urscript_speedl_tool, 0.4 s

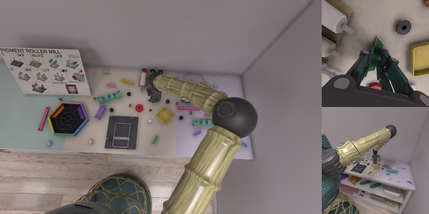R 13 975 426, 0 100 0, 25 0 -97, 18. Base. Camera 1000, 5 93 35, 100 -5 0

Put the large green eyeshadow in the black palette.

speedl(in_tool([-0.003, 0.001, -0.045, 0.02, 0.00, -0.11]), a=5)
rq_move(236)
set_base([0.000, 0.000, 0.000])
